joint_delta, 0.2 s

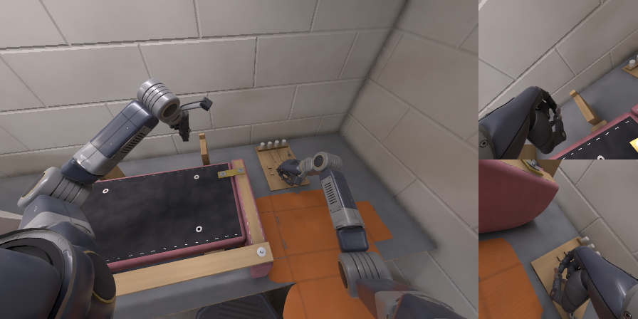R joints 16 36 -28 65 39 -68 -41, 592 -115 53, 0 -1 -100, 68 74 0, 3, tips 18 33 106, 18 59 108, 7 44 64, -10 41 57, -22 41 52. L joints 49 72 -66 98 42 -93 52, 559 269 284, 1 0 -100, -95 -33 -1, 5, tips 16 -32 107, 18 -59 107, 7 -45 63, -11 -43 56, -22 -42 51. Torso joints 660. Base. Camera 113 13 699, 66 10 -75, 16 -99 0

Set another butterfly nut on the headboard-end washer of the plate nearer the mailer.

R532501514584459439586497t500503498i501496498m500500500r500500500l500500500 L462508484475463465593496t500497499i501506497m500500500r500500500l500500500 B500500500
